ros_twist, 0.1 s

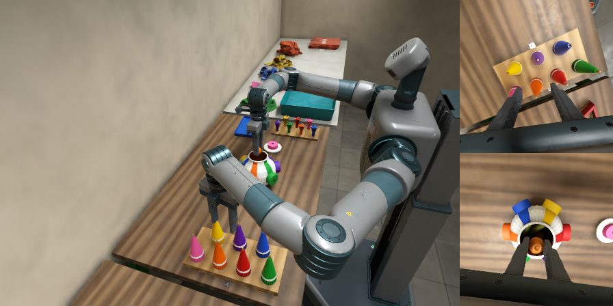R 557 11 183, 0 0 -100, -13 -99 0, 31. L 546 462 206, 0 0 -100, -96 26 0, 62. Base. Camera 285 1012 930, 31 -75 -59, -94 -34 -5

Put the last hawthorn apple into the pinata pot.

right_twist: {linear: {x: 0.000, y: 0.000, z: -0.050}, angular: {x: 0.00, y: 0.00, z: 0.00}}
right_gripper: {position: 0.028}
left_twist: {linear: {x: 0.000, y: 0.000, z: 0.000}, angular: {x: 0.00, y: 0.00, z: 0.00}}
left_gripper: {position: 0.062}
cmd_vel: {linear: {x: 0.000, y: 0.000}, angular: {z: 0.00}}
